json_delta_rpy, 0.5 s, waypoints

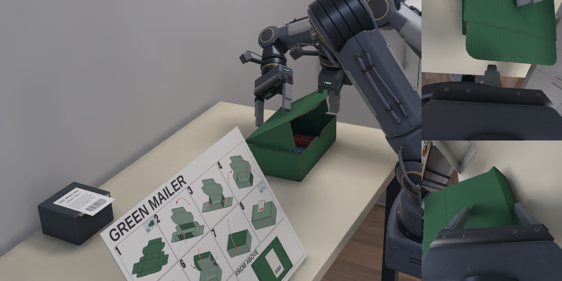R 567 -47 105, -38 68 -62, 79 -11 -60, 105. L 373 -11 180, 9 -21 -97, 20 -95 23, 0. Base. Camera -305 1340 832, 55 -71 -44, -81 -59 -6

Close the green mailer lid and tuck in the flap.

{"right": {"position": {"x": -0.2, "y": -0.1, "z": -0.4}, "rotation": {"roll": 0.0, "pitch": -0.1, "yaw": 0.1}}, "left": {"position": {"x": 5.0, "y": -29.4, "z": 14.9}, "rotation": {"roll": -7.8, "pitch": 20.4, "yaw": -3.3}}, "base": {"forward": 0.1, "left": 0.0, "turn_left": 0.0}}
